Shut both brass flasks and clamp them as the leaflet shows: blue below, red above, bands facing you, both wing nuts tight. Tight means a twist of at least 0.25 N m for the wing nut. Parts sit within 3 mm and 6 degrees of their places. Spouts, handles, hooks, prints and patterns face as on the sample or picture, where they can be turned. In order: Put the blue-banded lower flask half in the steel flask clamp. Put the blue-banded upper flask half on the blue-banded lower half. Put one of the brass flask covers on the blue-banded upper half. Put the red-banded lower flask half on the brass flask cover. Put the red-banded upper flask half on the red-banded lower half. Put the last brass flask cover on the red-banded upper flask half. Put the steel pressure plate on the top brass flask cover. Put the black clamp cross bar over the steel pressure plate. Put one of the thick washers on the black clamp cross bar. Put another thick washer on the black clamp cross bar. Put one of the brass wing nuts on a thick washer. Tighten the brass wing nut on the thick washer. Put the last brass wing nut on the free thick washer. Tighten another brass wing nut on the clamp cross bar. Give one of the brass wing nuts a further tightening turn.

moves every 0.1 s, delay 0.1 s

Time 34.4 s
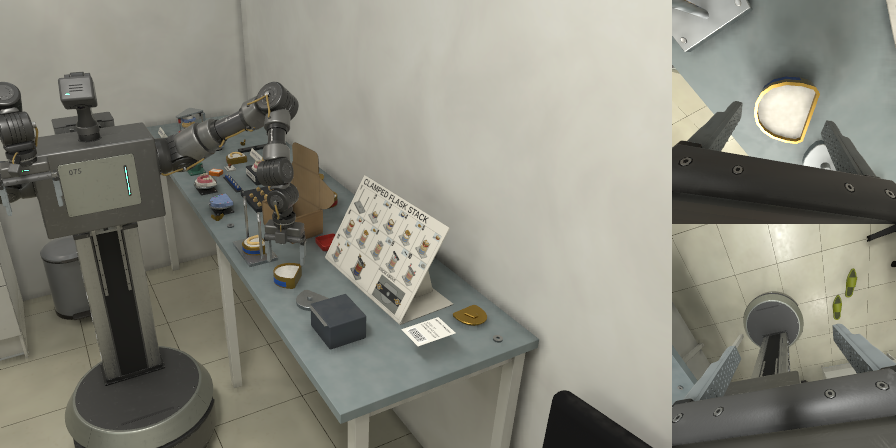C528 R308680608500600500410500456110e246615595 L464749656500600500597500477095e459638703

L500521500
L500525500
L501521500
L500513500
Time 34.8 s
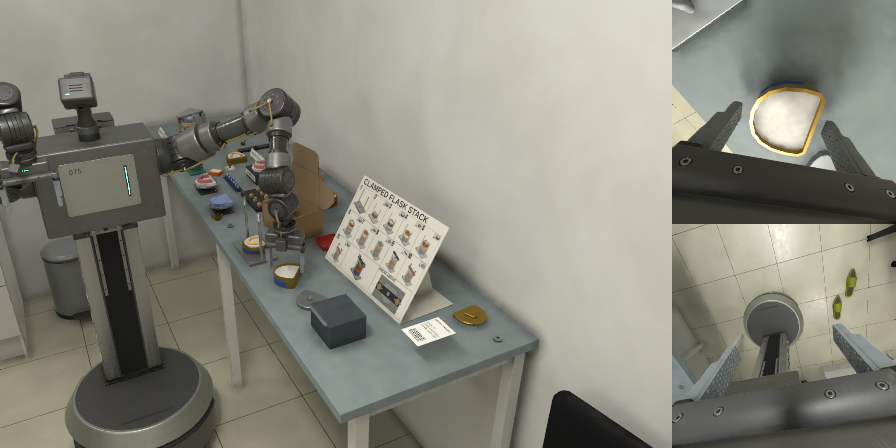C528 R308680608500600500410500456110e246615596 L464757655500600500597500477095e460642700

hold
hold
L500499500500500499467
L500500500
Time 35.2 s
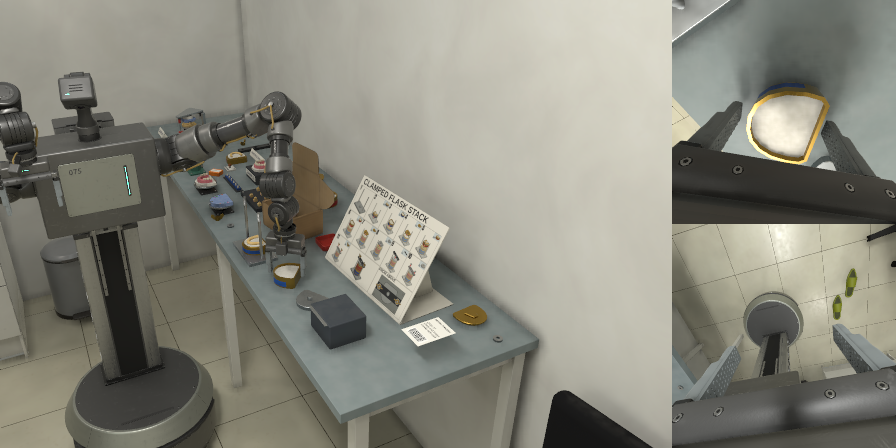C528 R308680608500600500410500456110e246615595 L464759655500600500597500477095e461644699

L500500500500500500500
hold
hold
hold
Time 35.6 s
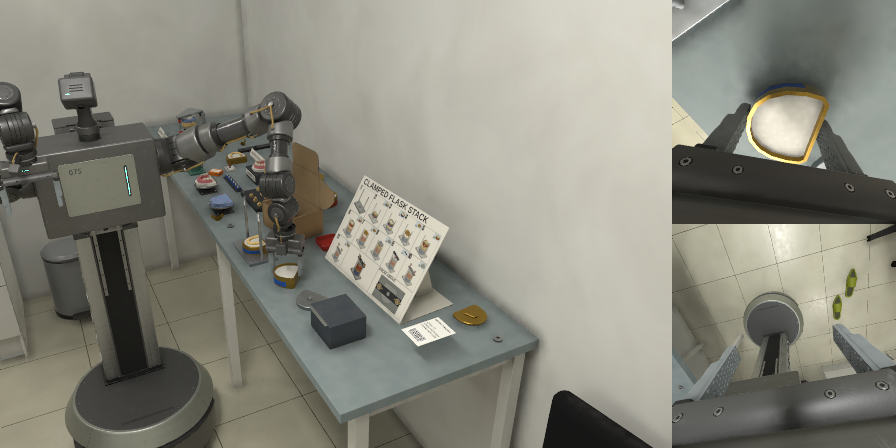C528 R308680608500600500410500456110e246615595 L464759655500600500597500477077e461644699

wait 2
L500487500
L500473500
L500457500
L499447501
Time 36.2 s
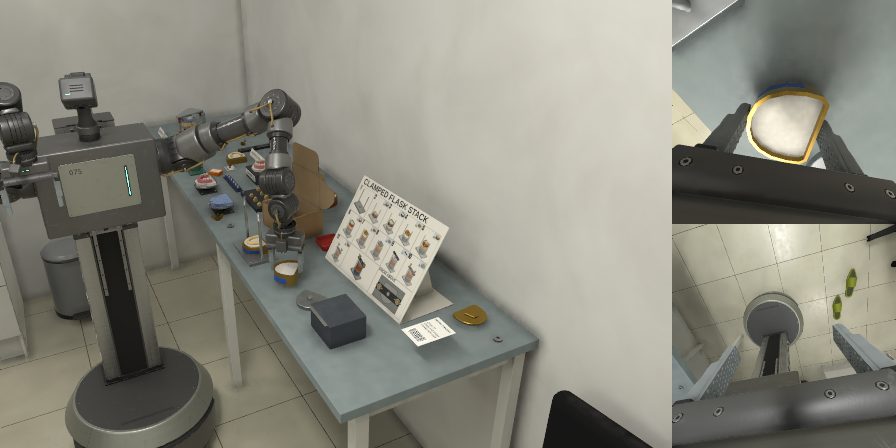C528 R308680608500600500410500456110e246615596 L464754655500600500597500477077e460641701

L498441501500499500500
L496441502500497500500
L491444508500492500500
L485447515500485500500e486478532
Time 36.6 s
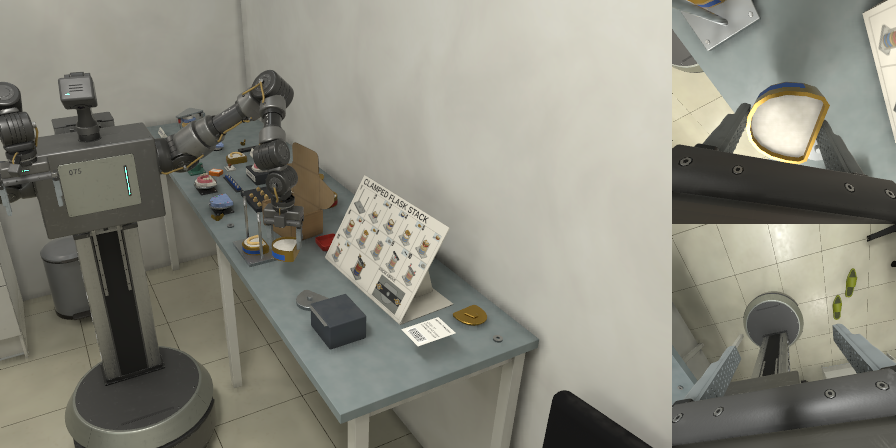C528 R308680608500600500410500456110e246615595 L463733656500600500598500478077e454629709

L477454524500478500500e491488539
L472460530500472500500
L469466533500469500500
L469471532500469500500
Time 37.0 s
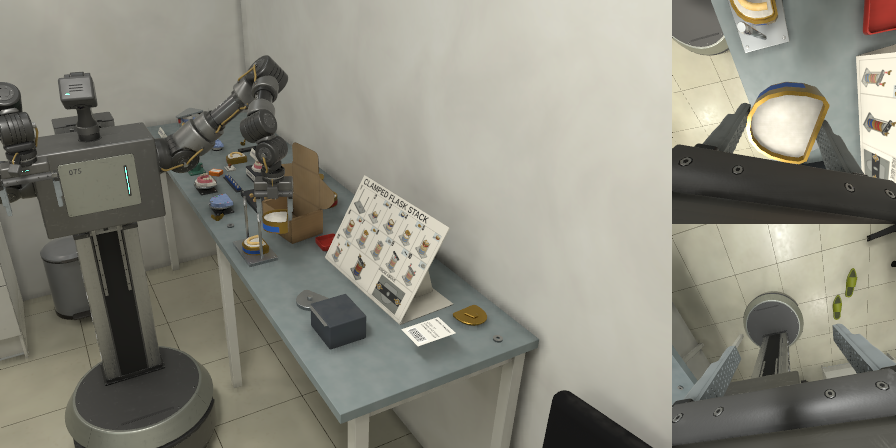C528 R308680608500600500410500456110e246615595 L455714665500600500600500506077e449622724

L473477526500474500500
L480483520501480500500
L489490511501489501500
hold
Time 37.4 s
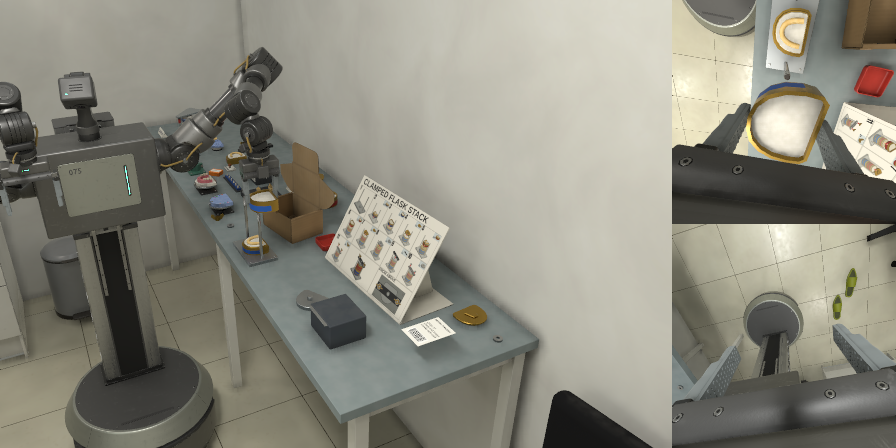C528 R308680608500600500410500456110e246615595 L445705676501600500591499542077e444619737

hold
hold
hold
hold
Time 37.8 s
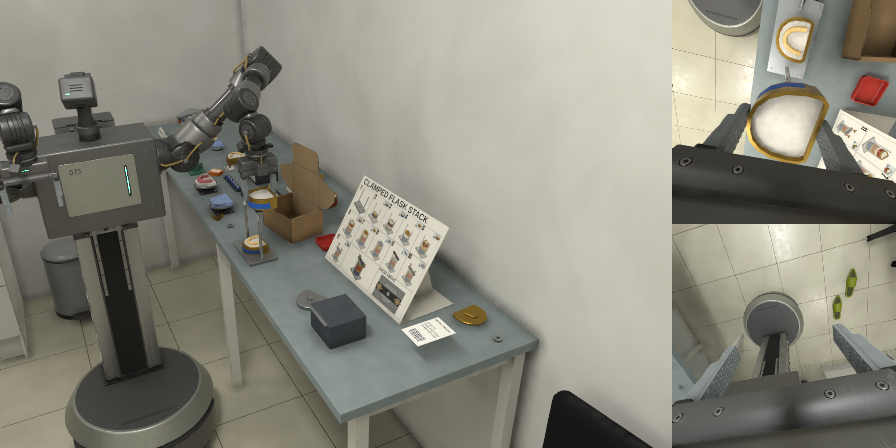C528 R308680608500600500410500456110e246615595 L444704677500600500589500545077e444619738

hold
L499498500
hold
L499498500
hold
L499498500
hold
B496500500
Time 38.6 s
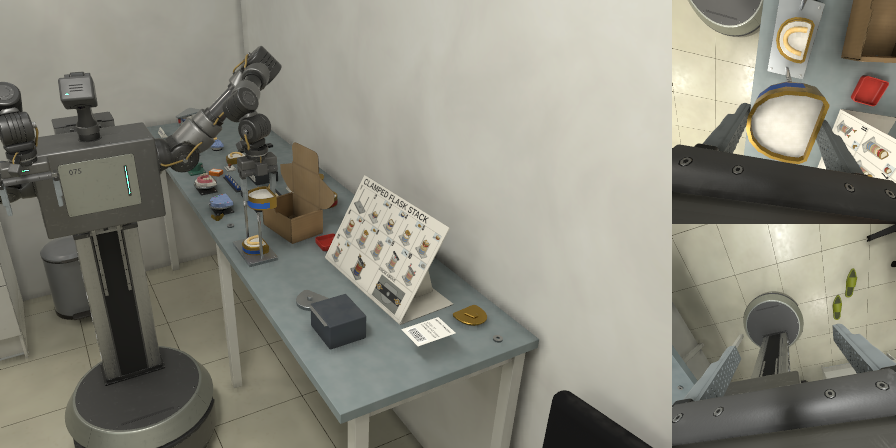C528 R308680608500600500410500456110e246615595 L444704677500600500589500545077e444619738

B483500500
B467500500
L497497505499500499500 B455500500
B452500500
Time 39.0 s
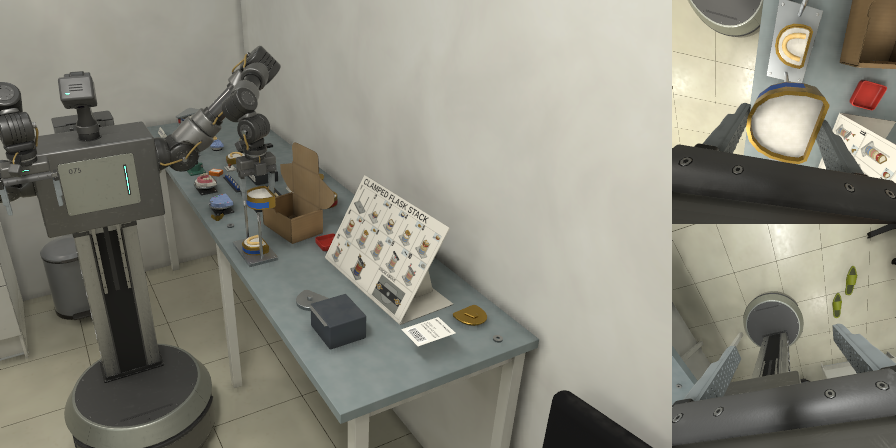C528 R306680612500600501410500456110e243615602 L442704681499600501589500545077e441619744

B457500500
B471500500
B488500500
L503501493
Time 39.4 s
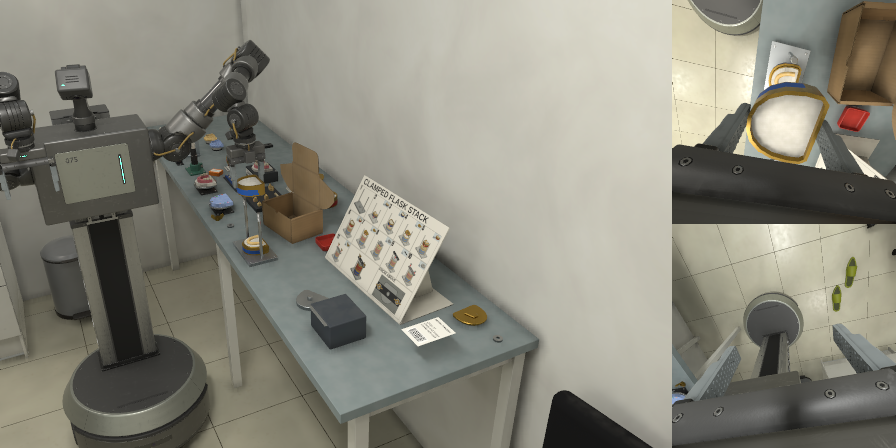C528 R296679632501600499410500456110e235615617 L432703700501600499589500545077e433619760

hold
hold
hold
hold
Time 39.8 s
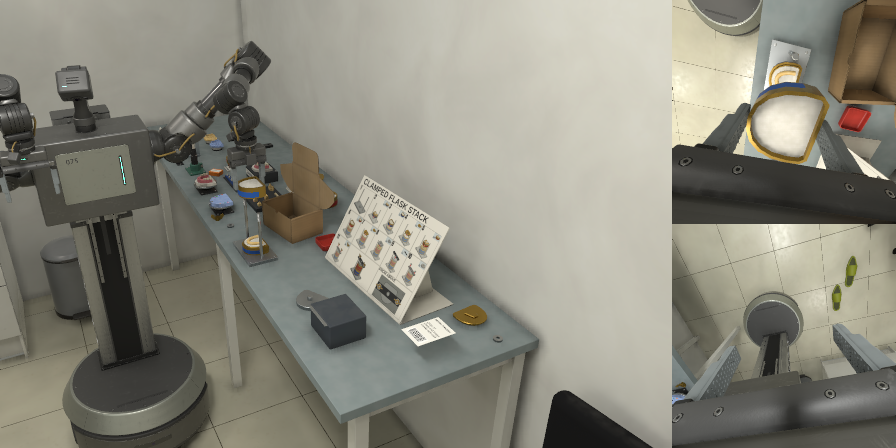C528 R297680629500600500410500456110e235615617 L433704697500600500589500545077e433619760

hold
hold
hold
hold
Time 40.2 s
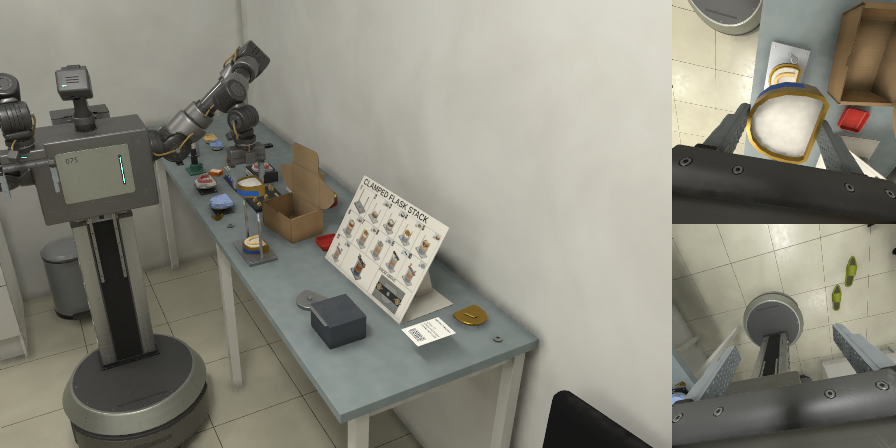C528 R297680630500600500410500456110e235615617 L433704698500600500589500545077e433619760

L499500501
L499510501
L500523500
L501538499
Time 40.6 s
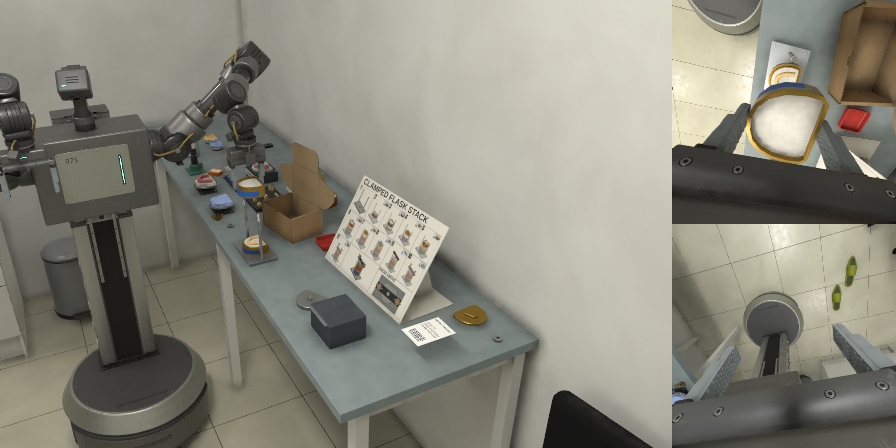C528 R297680630500600500410500456110e235615617 L433705698500600500589500545077e434620760

L501547499
L500552500
L499553500
L499551500
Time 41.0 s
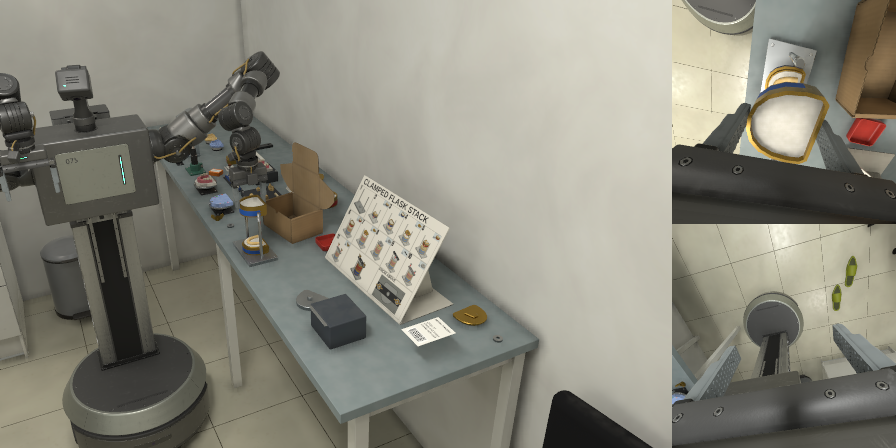C528 R297680630500600500410500456110e235615617 L433724698500600500589500545077e442628754

L499547500
L500536500
L500524501
L499511501
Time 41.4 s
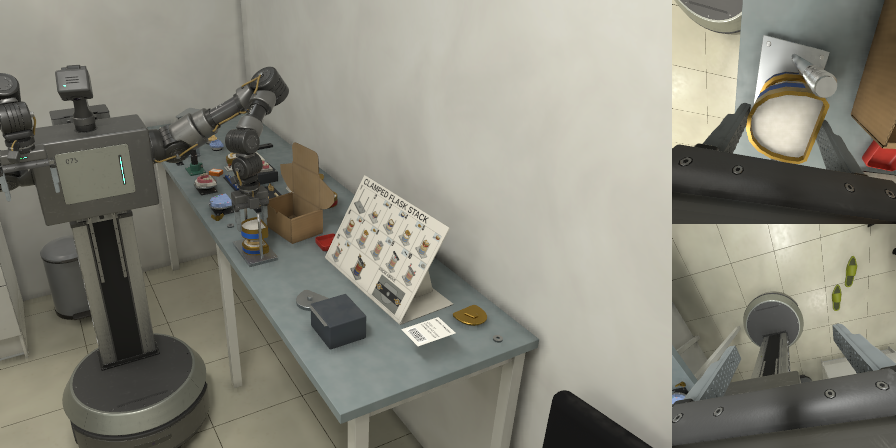C528 R297680630500600500410500456110e235615617 L433743698500600500589500545077e449638746

hold
L499499500
hold
hold
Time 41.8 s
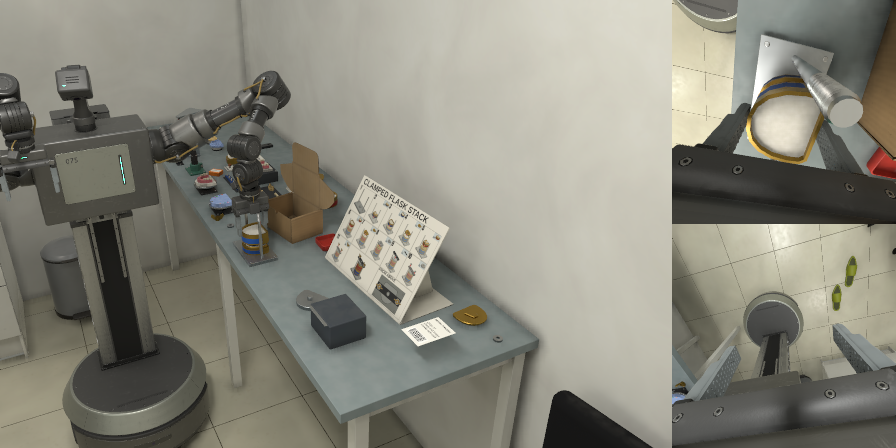C528 R297680630500600500410500456110e235615617 L433746698500600500589500545077e450640745

hold
hold
L500498500
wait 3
L500504501
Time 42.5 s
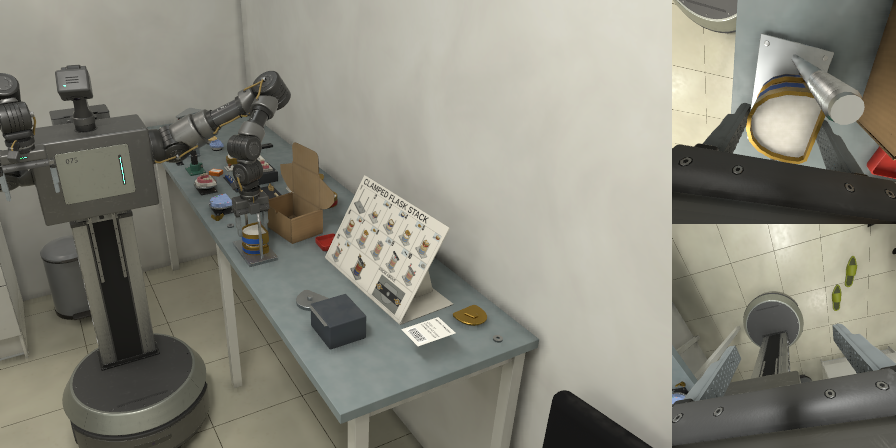C528 R297680630500600500410500456110e235615617 L433746698500600500589500545077e450640745

L499509501
L499511501
L500509500
L500505500
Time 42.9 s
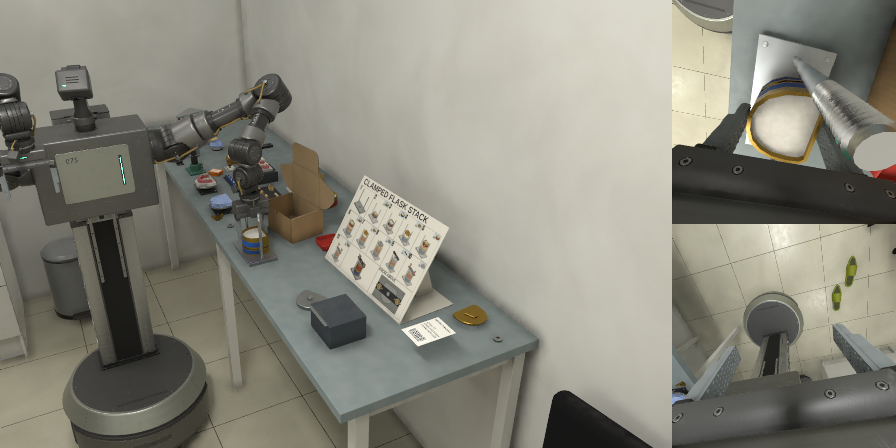C528 R297680630500600500410500456110e235615617 L433750698500600500589500545077e451642743

hold
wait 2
L500499500
hold
hold
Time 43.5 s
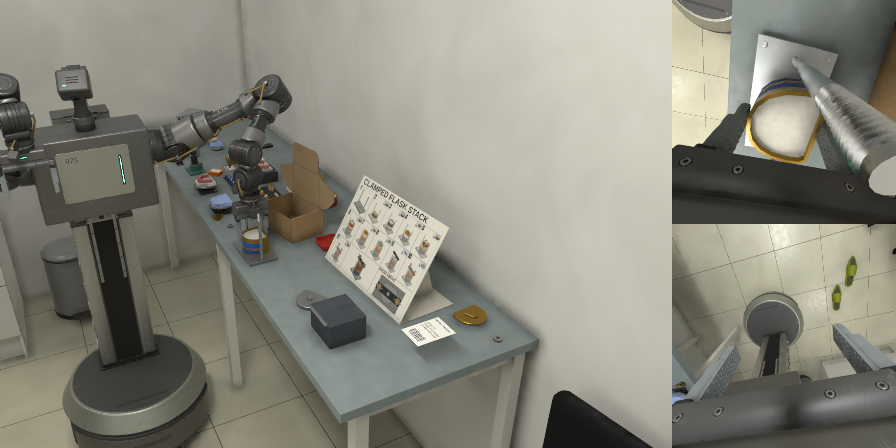C528 R297680630500600500410500456110e235615617 L433750698500600500589500545077e452643743

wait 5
L500500500500500500513
hold
hold
hold
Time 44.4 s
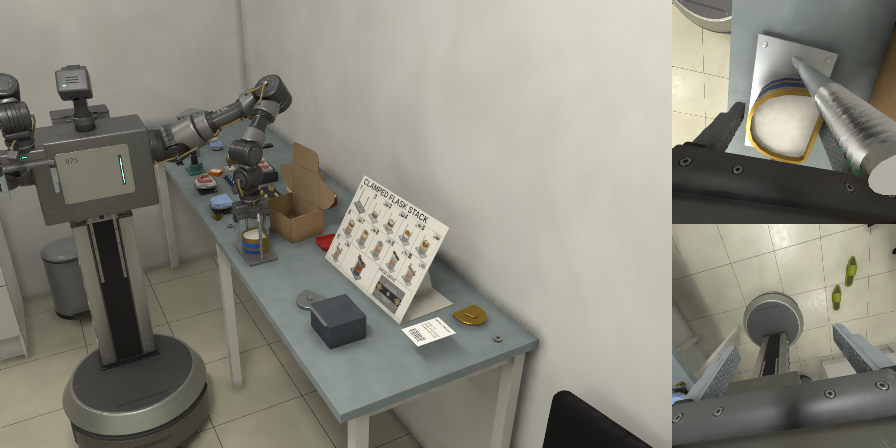C528 R297680630500600500410500456110e235615617 L433750698500600500590500545090e452643743

L500497500
L500488500
L501477501
L504464504
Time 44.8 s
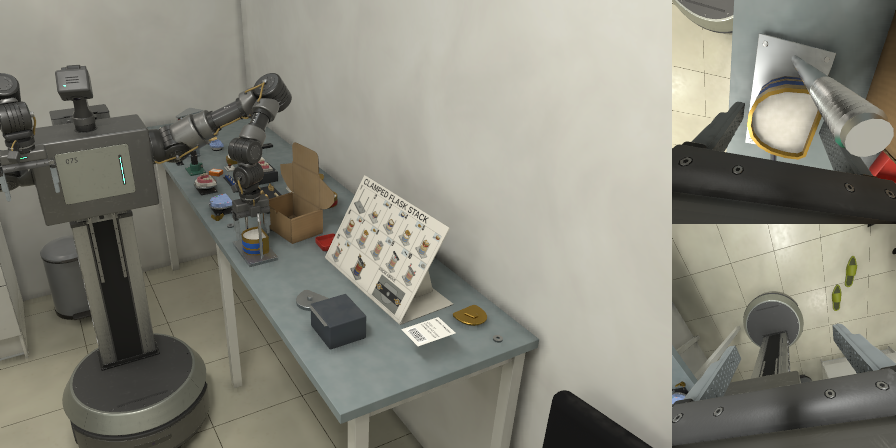C528 R297680630500600500410500456110e235615617 L433748698500600500589500545090e451642744

L510458509500500500460
L521461517500500500460
L531469525500500500460
L538475530500500501461
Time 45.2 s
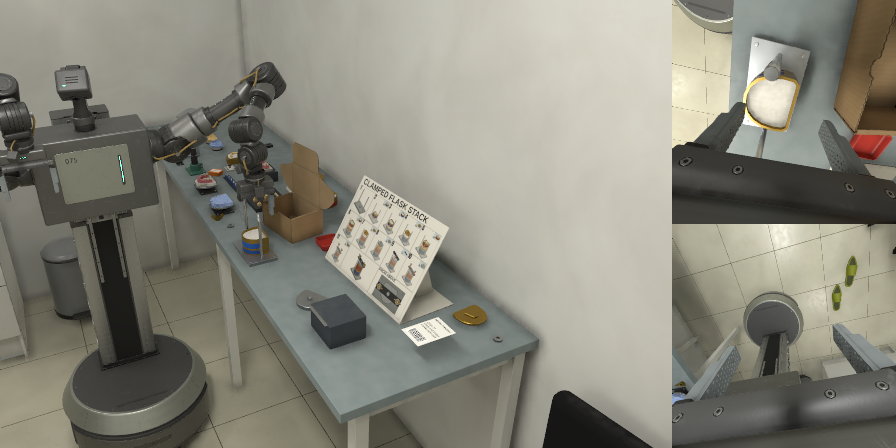C528 R297680630500600500410500456110e235615617 L439732703500600500590500545080e446636756

L540478531e485495534
L538480530e483488525
L536480529e484487519
L527485523e487488511
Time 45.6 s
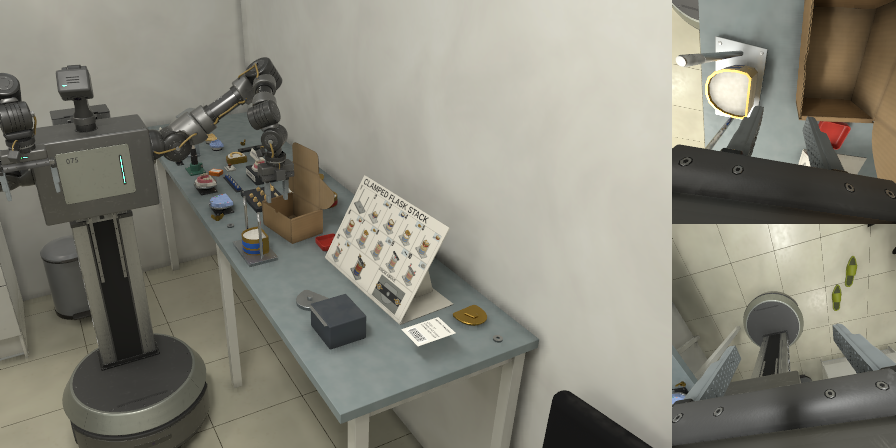C528 R297680630500600500410500456110e235615617 L455723715499600499590501545048e441635772

L521489517e488485503
L512495509e492489499
hold
hold
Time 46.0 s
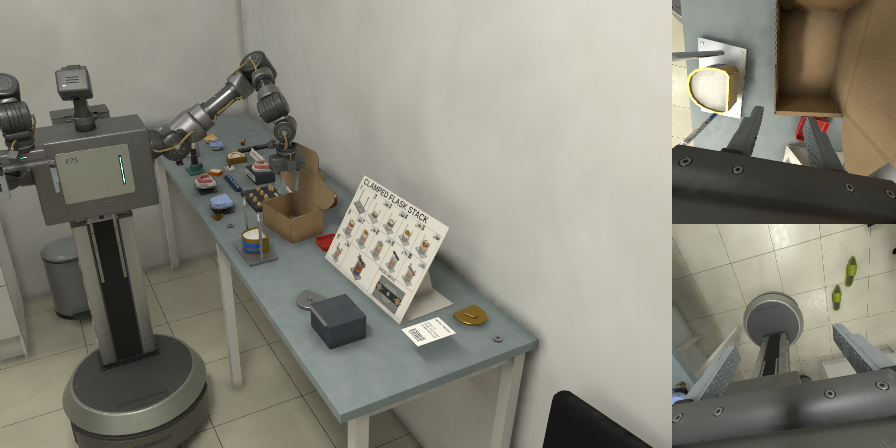C528 R297680630500600500410500456110e235615617 L462719721499600500590501544048e437630775

hold
hold
B502500500
B506500500
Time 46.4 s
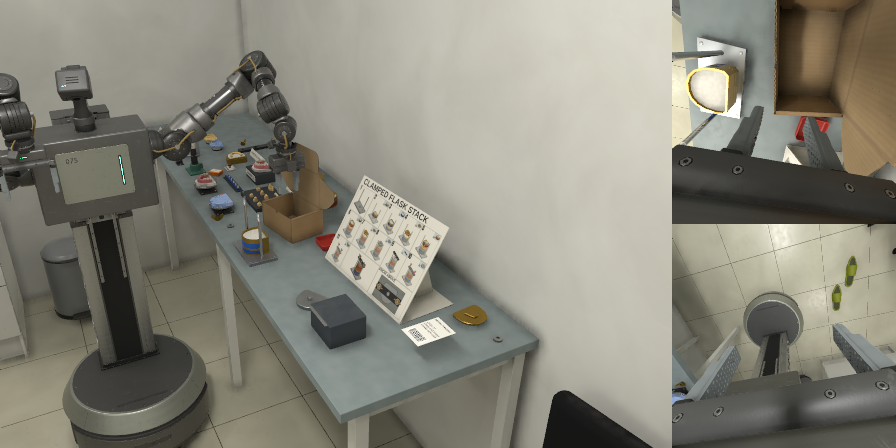C528 R297680630500600500410500456110e235615617 L462719721499600500590501545048e437630774

B513500500
B520500500
B526500500
B532500500
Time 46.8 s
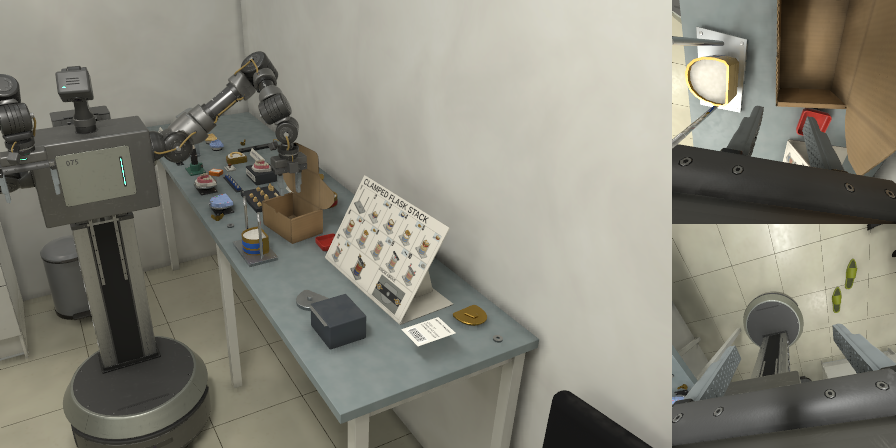C528 R299680625500600500410500456110e237615613 L464719715500600500590501545048e439630770

B538500500
B544500500
B549500500
L501500498 B553500500
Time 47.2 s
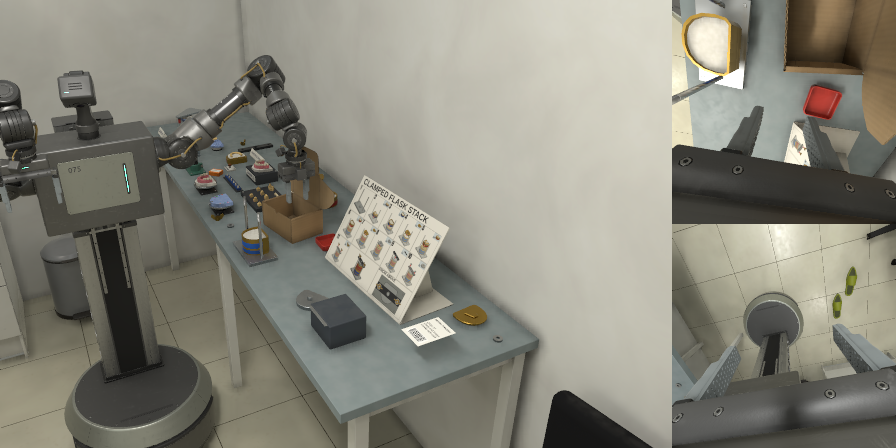C528 R307679610500600500410500456110e244615599 L472719700500600500590501545048e446630756

B558500500
B562500500
B566500500
B570500500
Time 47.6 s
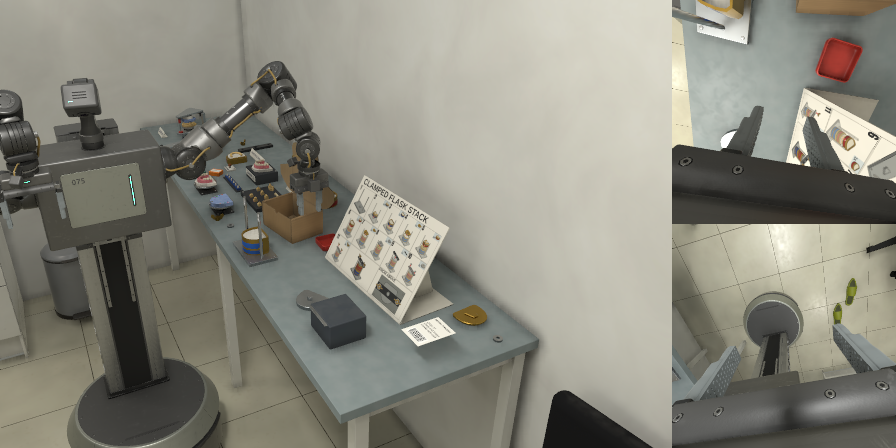C528 R318680587500600500410500456110e255615578 L483719678499600500590501545048e456630735

B571500500
B573500499
B574500499
B575500500
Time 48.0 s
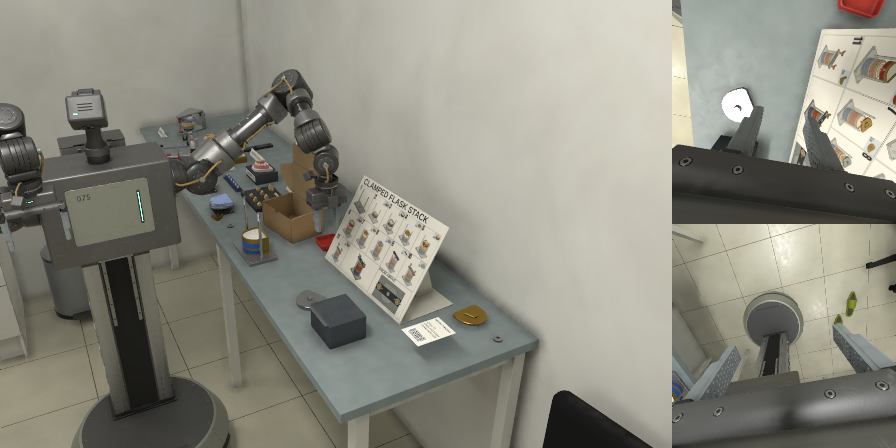C528 R332680560500600500410500456110e268615550 L497719650499600500590501544048e470630707

B575500500
B575500500
B574500500
B572500500
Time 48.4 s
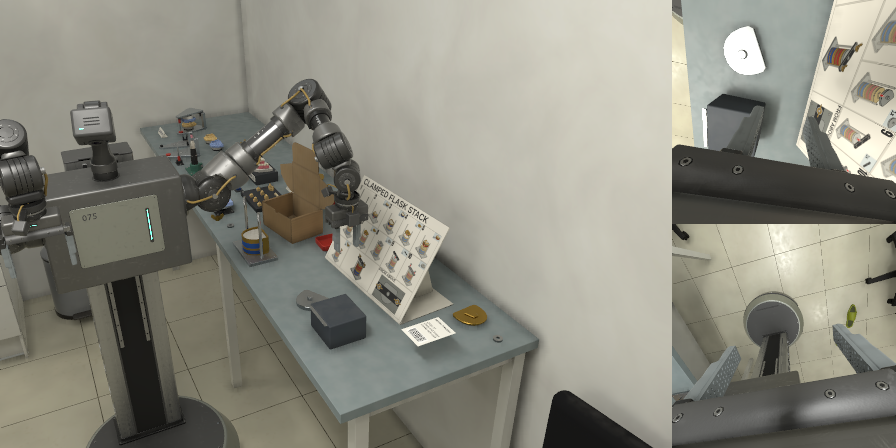C528 R346680531500600500410500456110e282615522 L511719621499600500590501544048e484630679

B569500500
B567500500
B565500500
B561500500
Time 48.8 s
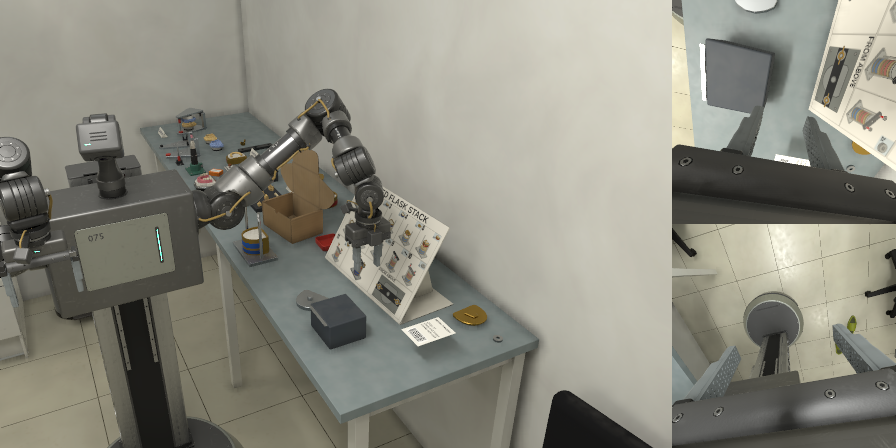C528 R359680505500600500410500456110e295615495 L524719595499600500590501544048e497630652

B555500500
B550500500
B545500500
B540500500
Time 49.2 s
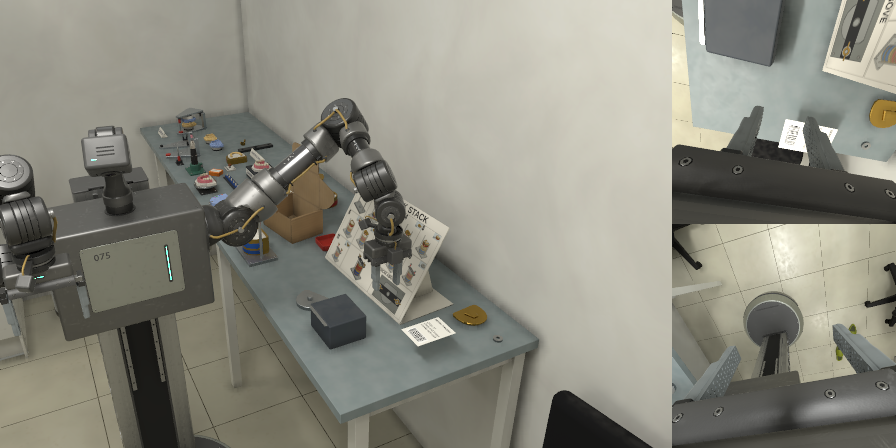C528 R369680484500600500410500456110e306615474 L534719574499600500590501544048e508630630

B534500500
B528500500
B522500500
B516500500
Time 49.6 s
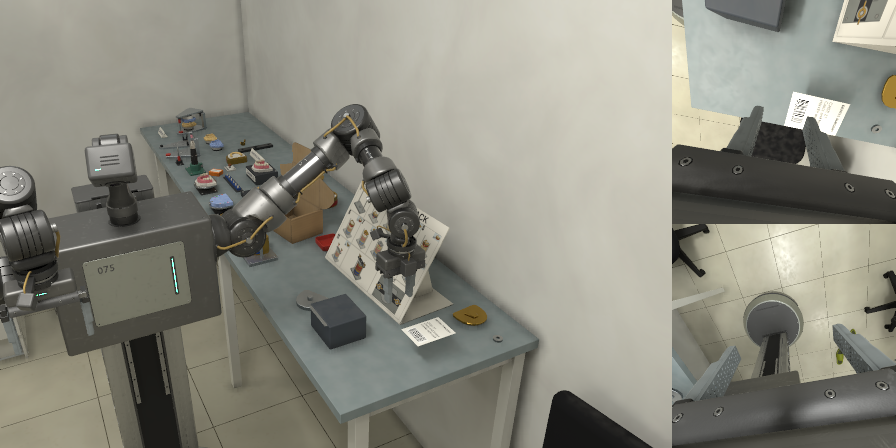C528 R375680471500600500410500456110e313615460 L540719562499600500590501544048e514630617

B509500500
hold
hold
hold
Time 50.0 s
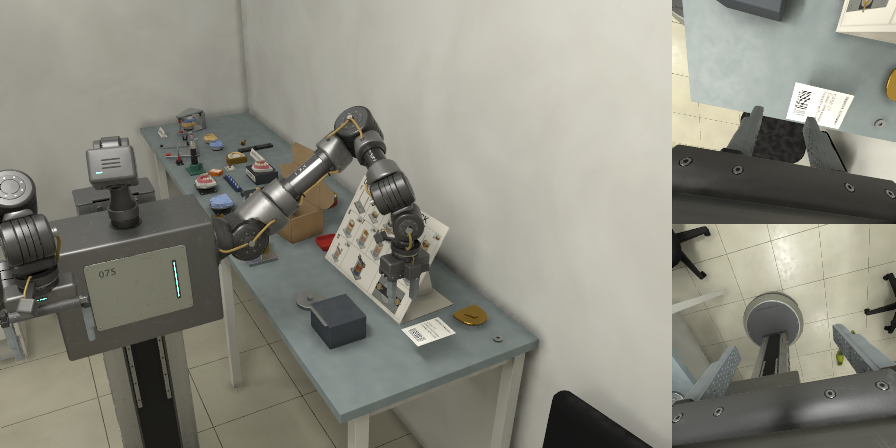C528 R376680469500600500410500456110e315615456 L542719559499600500590501544048e516630613

hold
hold
L510502507501508500500
L520504517501516500500
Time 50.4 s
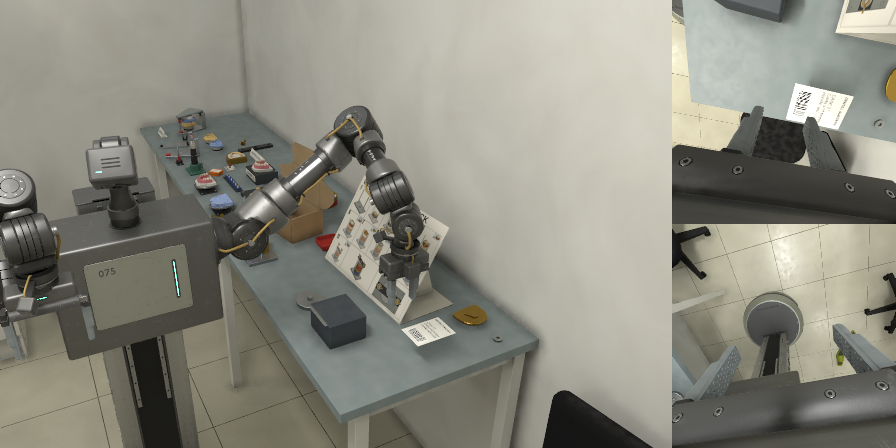C528 R376680469500600500410500456110e314615456 L542719559499600500590501544048e516630613

L531507526502525501500
L538509532502530501500
L543510535503534500500
L544510536503535499500
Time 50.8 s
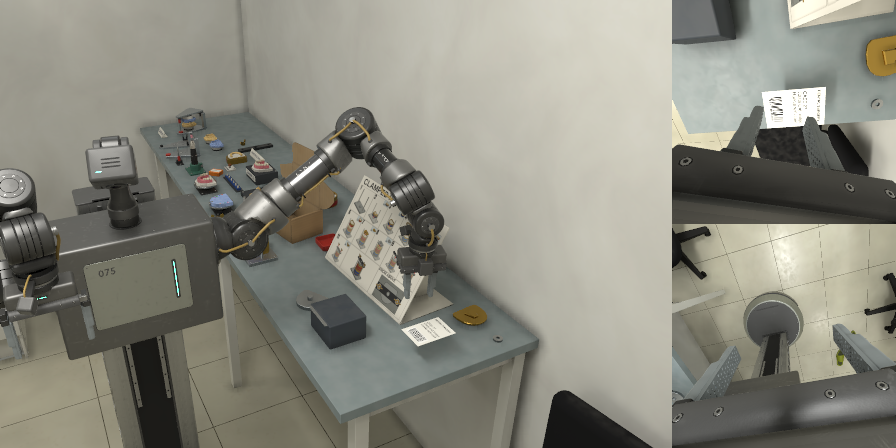C528 R376680469500600500410500456110e314615456 L555722570498600503600501509048e517631613

L545509536504536499500
L545509536503536498500
L545509536503536498500e508503486
L545510536503535497500e509506487
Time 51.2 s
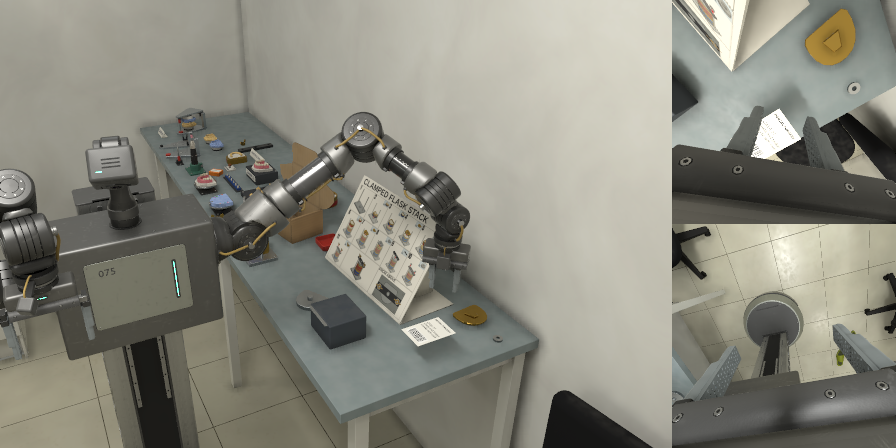C528 R376680469500600500410500456110e314615456 L573726584502600506592501460048e520632609

L545510536503535497500e511510488
L544513534502534497500
L536523527502528498500
L525535519501519498500
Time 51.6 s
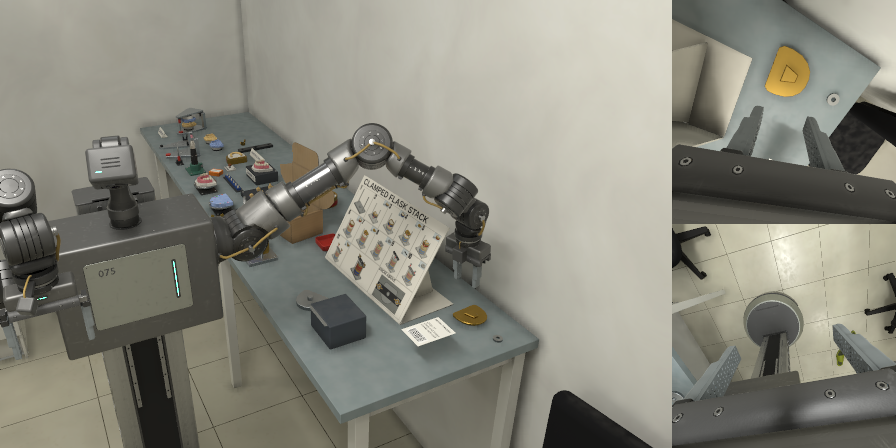C528 R376680469500600500410500456110e314615456 L591731598508599507564500423048e524637604

L515545511500510499500
L509547506500503499500
L504540503
L502527501
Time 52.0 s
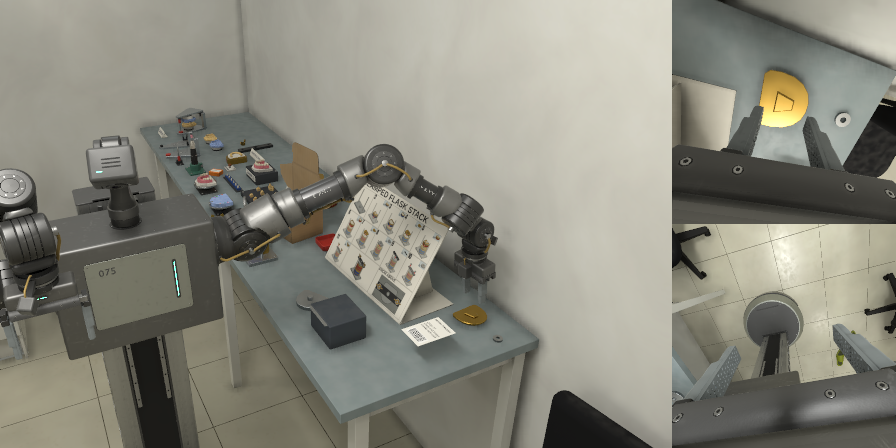C528 R376680469500600500410500456110e314615456 L597748603510599507553501415048e530649604

L501513500
hold
hold
hold
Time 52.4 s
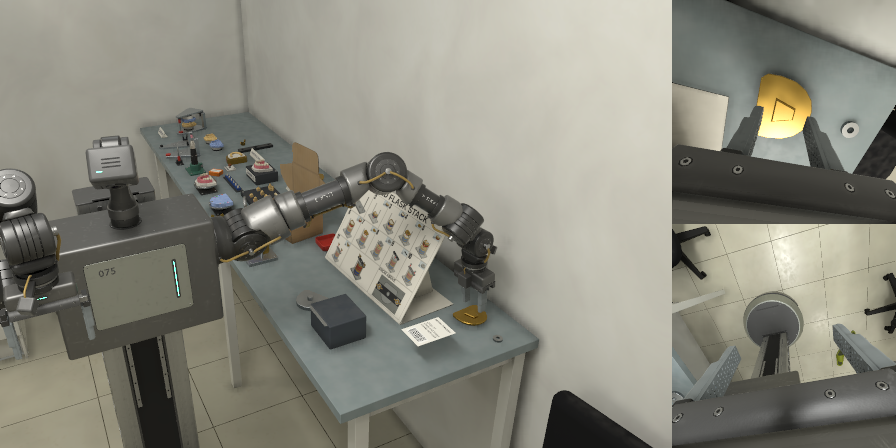C528 R376680469500600500410500456110e314615456 L597754603510599507553500415048e532654604

hold
L500508500500501500500
L500516500
L500520501
L501517501
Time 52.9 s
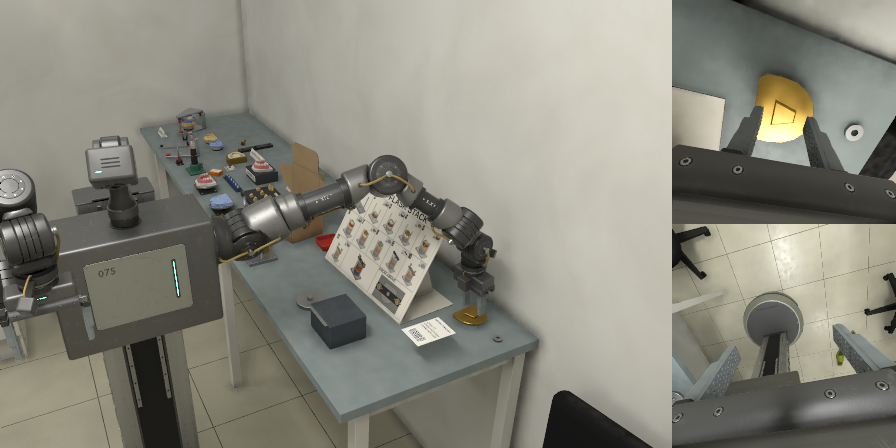C528 R376680469500600500410500456110e314615456 L597757603510599507553500415048e533656604

L500509500
L499503500
hold
L500500500500500500465
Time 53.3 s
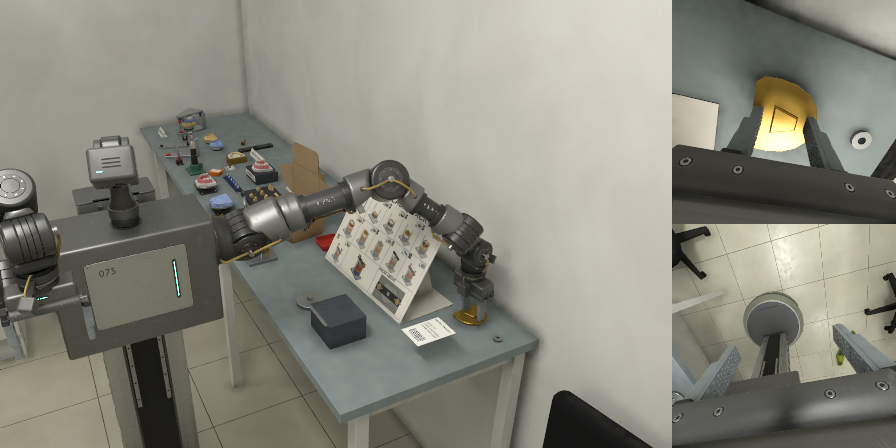C528 R376680469500600500410500456110e314615456 L597761603510599507553500415048e534660604

L500500500
hold
hold
hold
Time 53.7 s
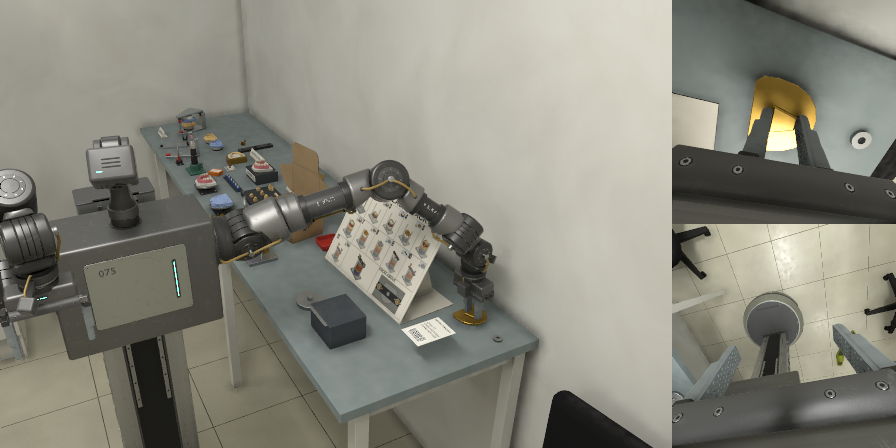C528 R376680469500600500410500456110e314615456 L597761603510599507553500415029e534660604

hold
L499486500
L499471499500501500500
L496454495500503499500
L490444491500506499500
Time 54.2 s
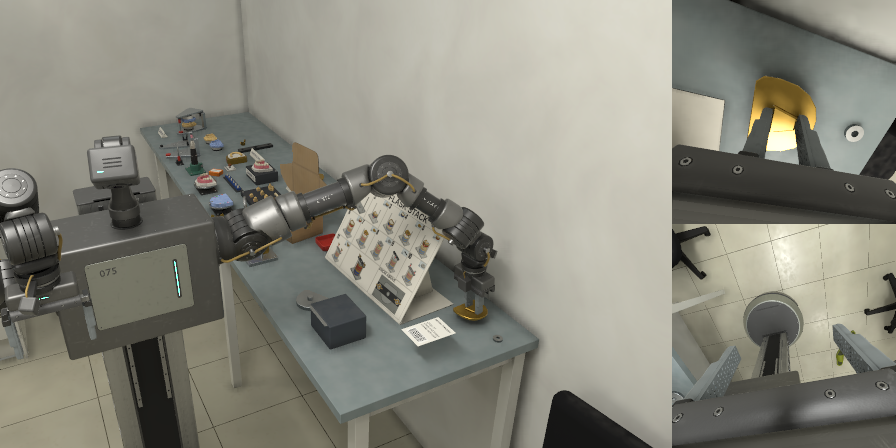C528 R377680469500600500410500456110e315615456 L597755603510599506552500415029e533656604

L482441485500510500500
L475446479500513500500
L468456473500518500500
L463465468500521500500e473458498
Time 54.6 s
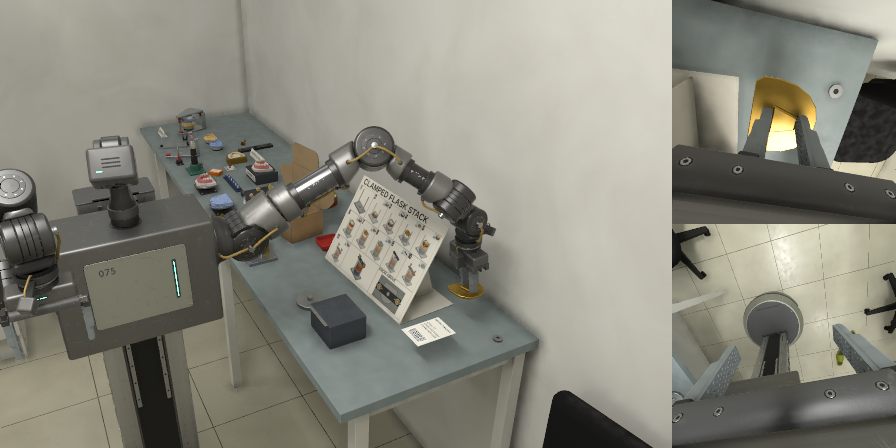C528 R376680469500600500410500456110e315615456 L590733596512599505539500408029e525639605

L459473464500524501500
L456479461500525501500
L455483460500526500500
L454485460500526500500e480480502
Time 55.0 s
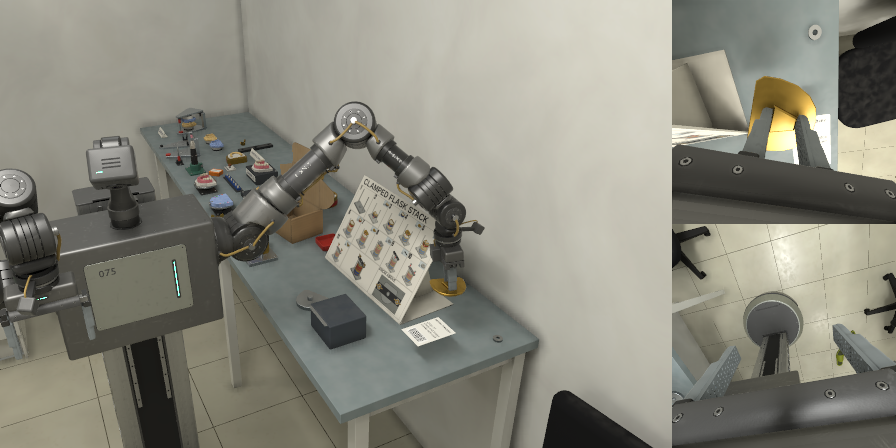C528 R376680469500600500410500456110e315615456 L573724582512599501507500400029e514623605

L454485460500526501500e486490511
L454485459500527501500e492500518
L455485460499527500500e496503515
L455486460499527500500e498503510
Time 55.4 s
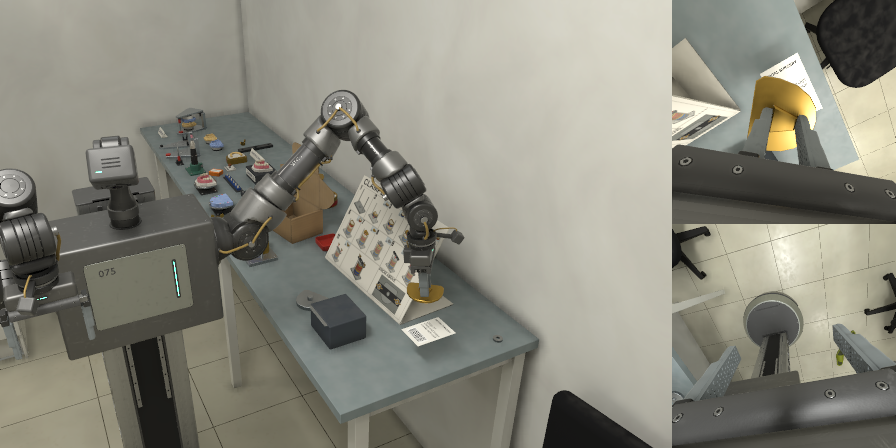C528 R376680469500600500410500456110e315615456 L555718566512599497471501404029e508618609

L454485460500526501500e499500501
L454485460500526501500e503501496
L454485459500527500500e502498491
L454485460499526500500e505499488
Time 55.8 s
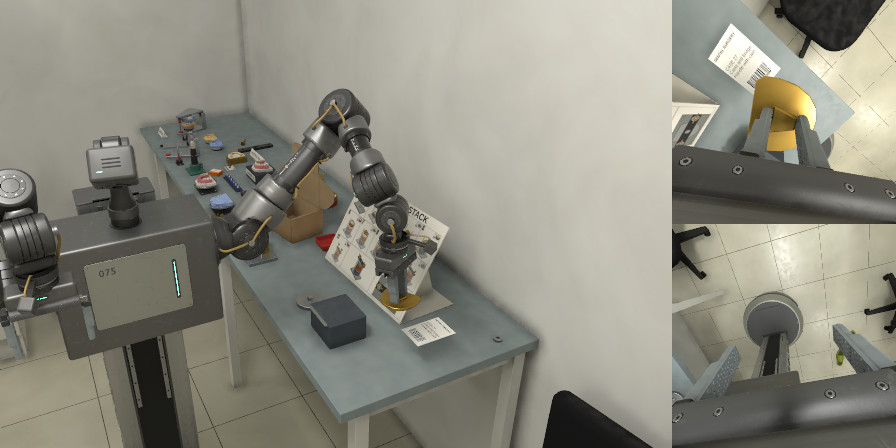C528 R376680469500600500410500456110e315615456 L537712551510599493438500421029e507619610

L454486461500526501500e504497483
L456486463500524501500e507498480
L464489469500520501500e504497481
L474491477499515501500
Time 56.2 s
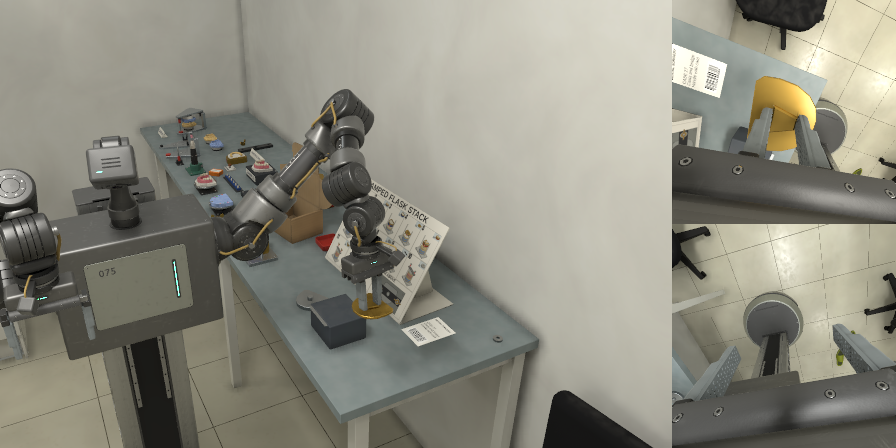C528 R376680469500600500410500456110e315615456 L519707536507599490416501446029e509617604

L485495486499509501500
hold
hold
hold
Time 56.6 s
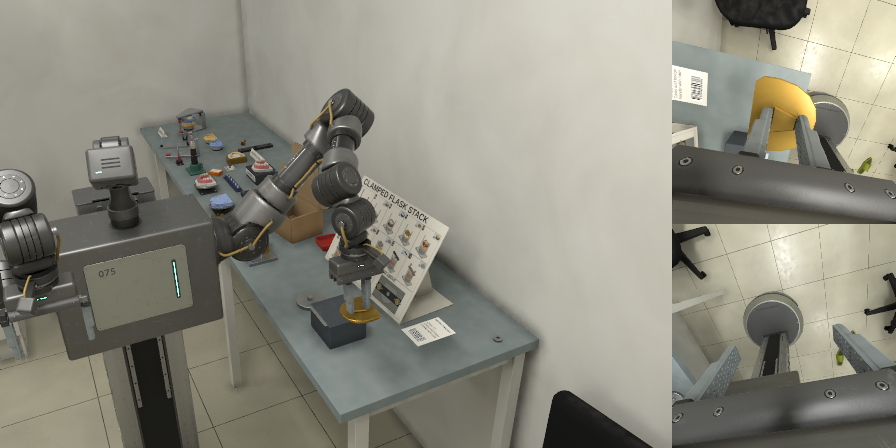C528 R376680469500600500410500456110e314615456 L514706532505599489410500456029e509616599

hold
L499498500 B499500500
B494500500
B488500500
